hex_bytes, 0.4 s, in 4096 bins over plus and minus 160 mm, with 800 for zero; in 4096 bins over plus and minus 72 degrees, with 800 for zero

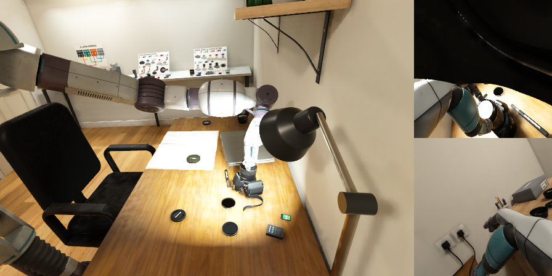R -94 432 -129, 83 35 43, 51 -17 -84, 119, tips 21 -14 152, 30 130 154, 6 130 155. L 121 485 687, -12 99 -3, 29 6 96, 31, tips 21 -21 153, 22 -91 154, 9 -53 89. Base. Camera 1348, -4 47 88, 100 9 0

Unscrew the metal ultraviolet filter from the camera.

8008008008008008000008008008008008008008008008007FD80780B7F77FE3A9DCA8008008008008008008008057BE800800800
